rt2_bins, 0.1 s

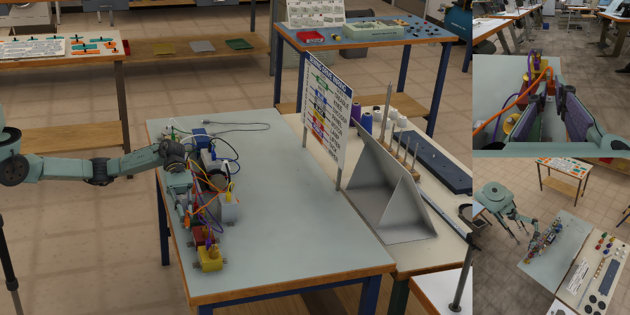R 783 -218 91, 11 -90 -43, -99 -13 1, 14. Base. Camera 711 -1606 1060, 14 86 -49, 99 -15 1

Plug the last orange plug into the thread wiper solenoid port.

0 134 129 127 128 128 128 238 128 128 128
